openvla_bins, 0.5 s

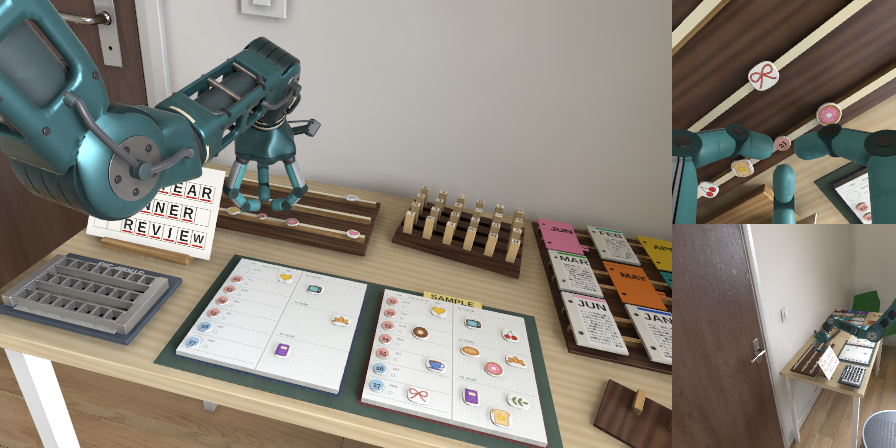R -116 -28 744, -8 86 51, 19 52 -84, 21, tips 0 -19 137, 16 9 136, -16 9 136. Base. Camera 410, 8 -85 -51

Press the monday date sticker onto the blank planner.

125 131 130 128 126 129 36 128 128 128 128 128 128 128 128 128 128 128 128
